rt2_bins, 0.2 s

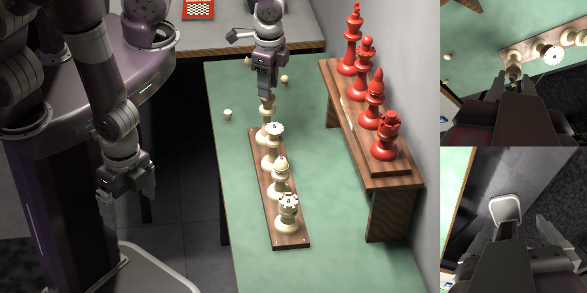R 315 -151 202, 0 0 -100, 0 -100 0, 94. L 281 347 186, 0 1 -100, 25 -97 0, 37. Base. Camera 1049 -726 1163, -49 57 -66, 77 64 -2

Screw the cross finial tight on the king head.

0 128 128 128 128 128 128 0 128 128 128 126 129 213 154 128 128 128
